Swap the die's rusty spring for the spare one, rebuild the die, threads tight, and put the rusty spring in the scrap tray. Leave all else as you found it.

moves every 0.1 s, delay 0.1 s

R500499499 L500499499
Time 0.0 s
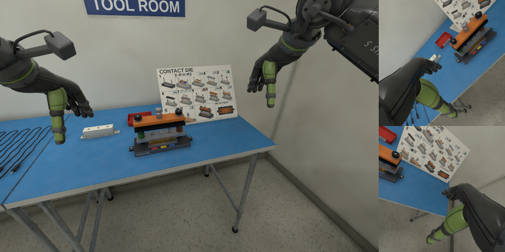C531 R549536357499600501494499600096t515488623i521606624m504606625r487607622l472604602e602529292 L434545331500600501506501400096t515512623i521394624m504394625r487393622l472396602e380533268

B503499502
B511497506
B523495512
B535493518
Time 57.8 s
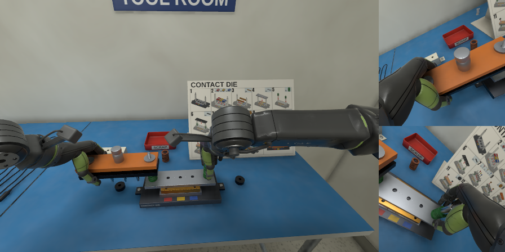C531 R513583334500600500494500600039t515519625i521573625m504574625r487572622l472575610e592536303 L439583330529596504506502400035t515483624i520428625m504438626r487436622l472436609e370557255

Rl500501500
hold
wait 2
R489490498t500492500i500508500m500508500r500508500l500508500
R477483497500500501500
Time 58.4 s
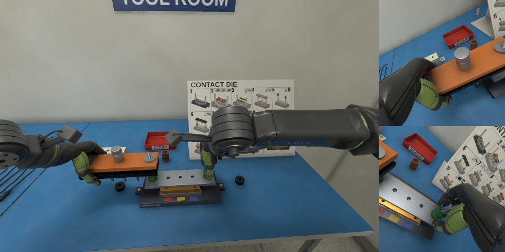C531 R512583334500600500494500600039t515520625i521573625m504574625r487574622l472576610e592536303 L439583330529596504506502400035t515483624i520428625m504438626r487436622l472436609e370557255

R468487497500500506500 L500495499
R466496497501500512500
R465503497501500515500 Lm500506498r501505498
R465506497501500516500
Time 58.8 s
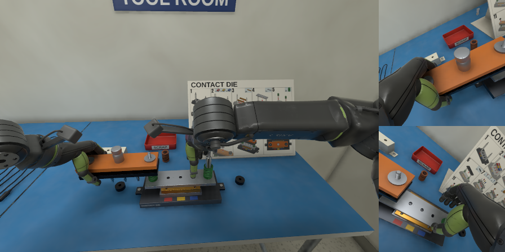C531 R499579334491600500494499600054t515512625i521581625m504581625r487581622l472584610e583535306 L439583330529596504506502400035t515483624i520428625m504438626r487436622l472436609e371557255

R465506498501500514500
R465505498500500510500e479506508 Lr501503499
R466503497500500506500
R467501497
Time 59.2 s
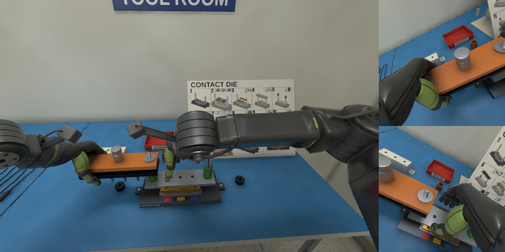C531 R481581333471596500494498600054t515512625i521581625m504582625r487581622l472584610e572539311 L439583330529596504506502400035t515483624i520428625m503438626r488436621l472436609e370557255

R470500497
R475500497
R487500498
R497499499
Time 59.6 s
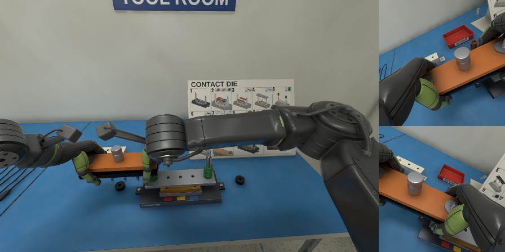C531 R469582332470596501494498600055t515512625i521581625m504582625r487581622l472584610e563538312 L439583330529596504506502400035t515483624i521428625m503438626r488436621l472436609e371557255

hold
Rt500507500i500495500m500495500r500495500l500496500
hold
Rt500502500i500495500m500495500r500495500
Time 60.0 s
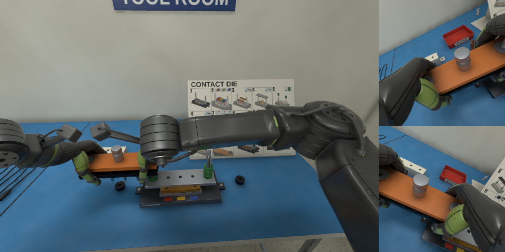C531 R468582332470595501494497600050t515514625i521579625m504579625r487579622l472582610e562538312 L439583330529596504506502400035t515483624i521428625m503438626r488436621l472436609e371557255

Ri500495500m500495500r500495500l500496500
Ri500495500m500495500r500494500
Ri500501500m500495500r500494500l500496500
Rt500501500i500501500m500495500r500494500l500496500
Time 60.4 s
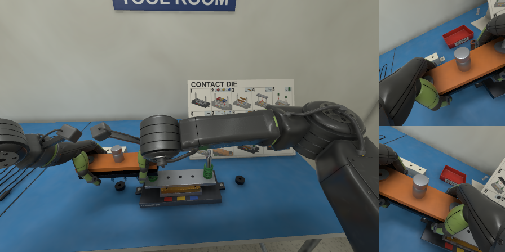C531 R468582332470595501494497600046t515513625i521574625m504573625r487572622l472577610e562538312 L439583330529596504506502400035t515483624i521428625m503438626r488436621l472436609e371557255

Rm500495500r500494500l500496500 Lt502479496m500507497r500503499
Rm500495500r500494500l500496500
Rm500495500r500494500l500495500
Rm500495500r500499500l500495500
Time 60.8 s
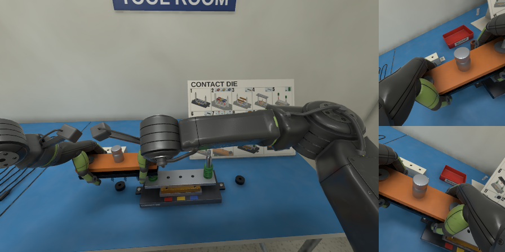C531 R468582332470595501494497600043t515513625i521576625m504566625r487565622l472571610e562538312 L439583330529596504506502400035t515483624i520428625m503439625r488436621l472436609e371557255

Rm500495500l500495500
Rm500495500l501494500
Rt501507499i500498500m500499499r500498499l501498500
Rt501515498i500494499m500498498r500497499
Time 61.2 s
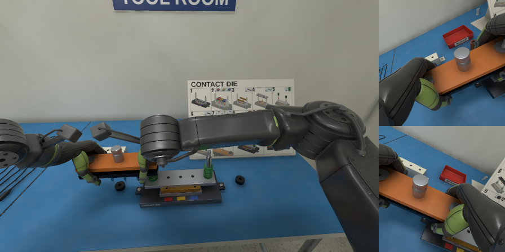C531 R468582332470595501494497600041t515513625i521575625m504563626r487565622l473565610e562538312 L439583330529596503505502400035t515483624i520428625m503439625r488436621l472436609e371557255

Rt501522496i500490498m500496497r500496499
Rt501522496i500490498m500494498
Rt501522496m501493498r501496499l500499500
Ri499491499
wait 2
R501482499 L500480499e502492503
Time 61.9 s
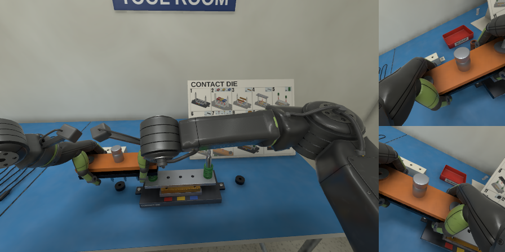C531 R468582332470595501494497600036t515517624i521572625m504562624r488564622l473565610e562539312 L439583330529596503505502400035t515483624i520428625m503439625r488436621l472436609e371557255

R501466499 L501464499e502488506
R501454499 L501454499e503487509
R503448499 L502454498m501506498r500502500e505487512
R504448500 L503454499e506485513
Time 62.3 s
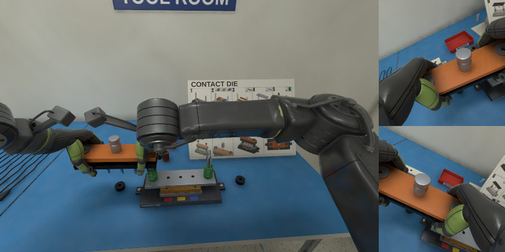C531 R468573332470595500494498600036t515516624i520572625m504562625r488565622l473565610e562534311 L439572330529596504506502400035t515483624i520428625m503439625r488436621l472436609e372553257

R507453499 L506455500e507483514
R518462499 L517461500
R531470500 L529470500
R541482501 L540482501
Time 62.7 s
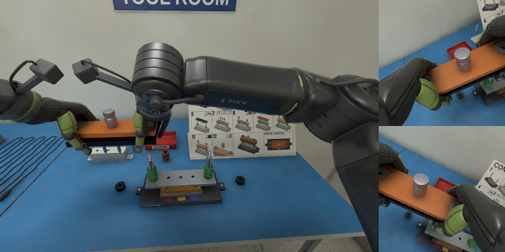C531 R473554332470596501494497600036t515516624i520573625m504562625r488565622l473565610e568525307 L445554330529596504506502400035t515483624i520428625m503438625r488436622l472436609e378545267

R546491502 L545491502
R547495501 L546495502
R546496501 L545495502e526487528
R545497500 L544496501e527487526
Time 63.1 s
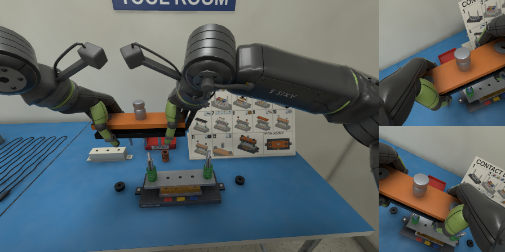C531 R492552333470595501494497600036t515516624i520573625m504562625r488565622l473565610e585529303 L463552331529596503505502400035t515483624i521428625m503438625r488436622l472436609e388539280

R542500500 L542500500e527490524
R531510500 L531510500e519498517
R517520499 L517520500e508508510
R505525498 L505525499e500514505
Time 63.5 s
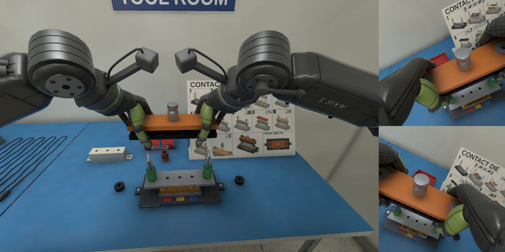C531 R507556334470595501494497600036t515516624i520573625m504562625r488565622l473565610e597535298 L478556332528596503505502400035t515483624i521428625m503438625r488436622l472436609e395538288

R500522498 L499522498e496512501
R499511497 L498512498e496506499
R500500497 Le499502500
Lt504479496r500504499
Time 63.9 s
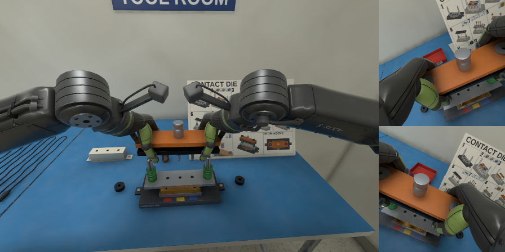C531 R508565334470595501494497600036t515516624i520573625m504562625r488565622l473565610e599539298 L479566332529596504505502400035t514483624i521428625m503438625r488436622l472436609e395542288

hold
R500495499
L500496499
R500500499 L500500499
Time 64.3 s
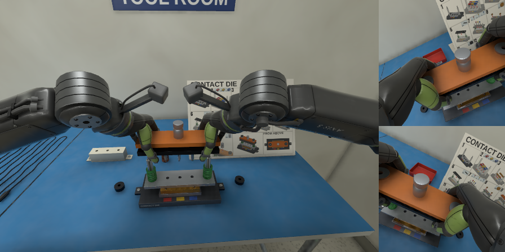C531 R508565334470595501494497600036t515516624i520573625m504562625r488565622l473565610e598538298 L479565332529596504505502400035t515483624i521428625m503439625r488436622l472436609e395543288

R500507498500499499500 L500507498
R500511498i501490498m500495498r500497499 L500511498499499500500e498505500
R500511498 L499510498e498506500
R500510498 L499510498500499500500e497505499
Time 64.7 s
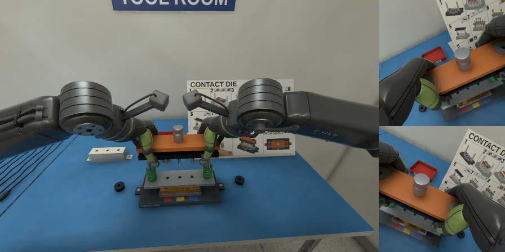C531 R508570334471596500493498600036t515517624i521573625m504563625r487565622l473565610e599541299 L479571332529596503506501400035t515483624i521428625m503439625r488436622l472436609e394545288

R500513498 L500513498e498507500
R500510498500499500500 L500511498e499508501
R500504498 Le499502500
hold
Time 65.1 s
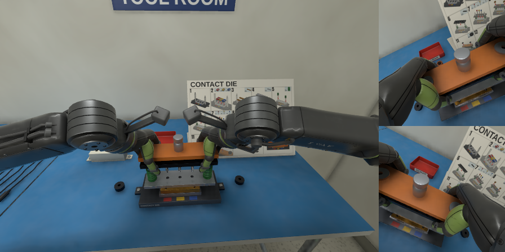C531 R508576334471596500493498600036t515517624i521573625m504562625r487564621l473565610e600544299 L479577332529596503506501400035t515483624i521428625m503439625r488436622l472436609e393548288

hold
L500495499
R500496498 L500496499
R500501498 L500502499
R500507498 L500507499
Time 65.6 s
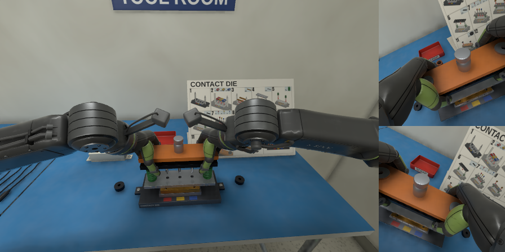C531 R508577334471596500493498600036t515517624i521573625m504562625r487564621l473565610e600545299 L479577332529596503506501400035t515483624i521428625m503439625r488436622l472436609e393548288

R500510498 L500510499
R500508498 L500508499
L500503498
R500497498
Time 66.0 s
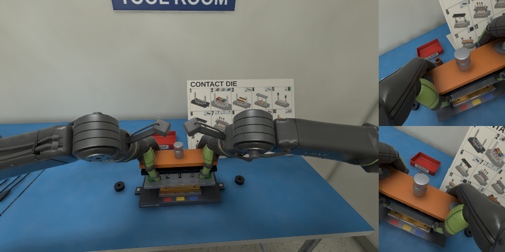C531 R508582334471596500493498600036t515517624i521573625m504563625r487564621l473565610e600547300 L479582332529596503506501400035t515483624i521428625m503439625r488436622l472436609e392551288

hold
L500496499
R500499498t500514498i500493499m500496499r500498500 L500499499500500500500t503485497i500506499m500504498r500502500
Rt500504500i500498500m500499500r500499500 Lt501496500i500502500m500501500r500501500
Rt500499500i500501500m500501500r500501500l500501500 Lt500501500i500499500m500499500r500499500l500499500
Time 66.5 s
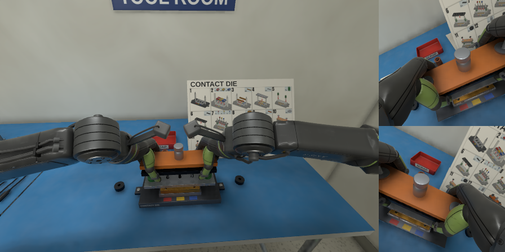C531 R507582335470596500493497600036t515517624i521573625m504563625r487565622l473565610e600547300 L479583332529595504506502400035t515483624i521428625m503439625r487436622l472436609e392551288

Rt500497500i500503500m500503500r500503500l500504500 Lt500503500i500497500m500496500r500496500l500496500
Rt500495500i500505500m500506500r500507500l500507500 Lt500504500i500495500m500493500r500493500l500493500
Rt500495500i500507500m500516500r500515500l500514500 Lt500506500i500491500m500481500r500486500l500485500
Rt500497500i500506500m500516500l500511500 L500500499t500504500m501485500r500488500l500486500
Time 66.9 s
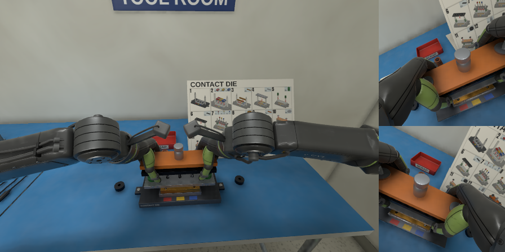C531 R507582335470596500493497600046t515512624i521578625m504568625r487570622l473570610e600547300 L479583333529596503506502400044t515488624i521424625m503433625r487431622l472430609e392551288

Rt500502500i500501500m500509500r500507500l500510499 Lt500499500i500498500m501491500
R504500500t500504500i500498500l500505499 L496500499t500496500
R518500501 L482500498
R532500501t500502500l500501500 L467499497t500497500
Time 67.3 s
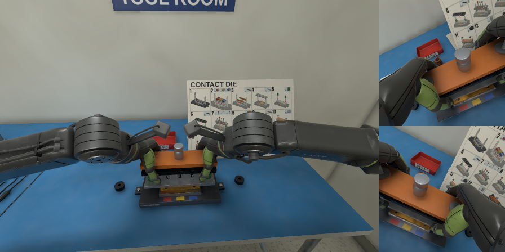C531 R508582335471596500493498600053t515512624i521581625m504580625r487580622l472582609e600547300 L478583333529596503506501400053t515488624i521420625m504420625r487420622l472418609e392551288

R543501501l500499500 L457500496e469504465
R544502502500498499500t500501500r500497500l500496500 L456502496500502501500r500503500l500503500e470503462
R532504503501493496500t501507500i500497500m500498500 L468504498501508504500t500493500i500503500m500502500
R519505503502488493500t500501500i500499500m501500500 L481506501501513507500t501486498i500507499m500504499
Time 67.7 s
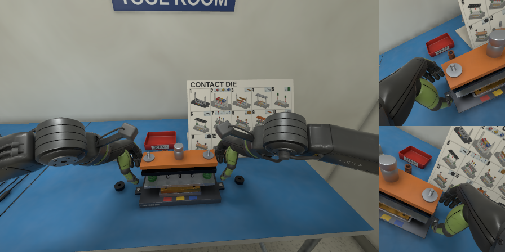C531 R526583336472596500490497599050t515514624i521579625m504580625r487578622l472580609e616551286 L460584332528596503504502400050t515486624i521420625m504421625r487422622l472420609e378554272

R513508503502485492500t500508500i500495500m500498500 L487508503501515508500t500496500i500502500m500502500
R512509503502484492500t500499500i500499500m501500500 L488509502501516509500t501491499i500506500m500504500
R512509503502485491500t500507499i500496500m500498500 L489509501501516509500t500506501i501498501m500500501
R511509503502485492500t500497500i500501500m500498500 L489508501502516508500
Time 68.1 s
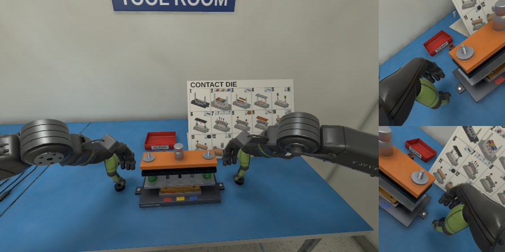C531 R532587338482598498471497596042t515520624i521576625m504578625r487577622l472579609e618553284 L454587333518598499483502401038t515477624i520425625m504424625r487423622l472421609e377555269

R512509503502485492500 L488509502502515508500m500499500
R511509502502485492500 L489509501502515508500i500499500
R509507501502487493500 L491507501501513507500
R507505501502491495500 L493505500501509505500
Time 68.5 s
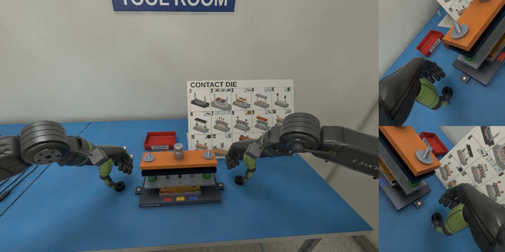C531 R538591339495600498450499587044t515518624i521576625m504576625r487577622l472579609e619554282 L449592334505600499461501408043t515482624i521424626m504424625r487423622l472421609e375556267

R504502500501495498500 L496502500501505503500
hold
L500499499500500500500
hold
